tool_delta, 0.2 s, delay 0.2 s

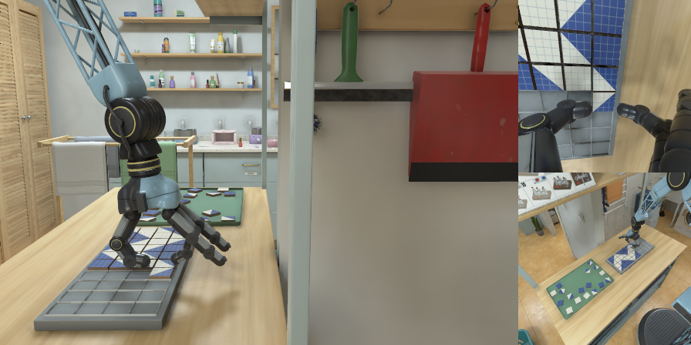R -187 321 790, 13 99 0, 99 -13 2, 38, tips 0 -32 158, 30 122 160, 0 30 160, -30 116 164. Camera 364, 0 18 98, 100 0 0

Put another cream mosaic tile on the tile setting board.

R539497474501501493501t500499500i500503498m500500500r500508493
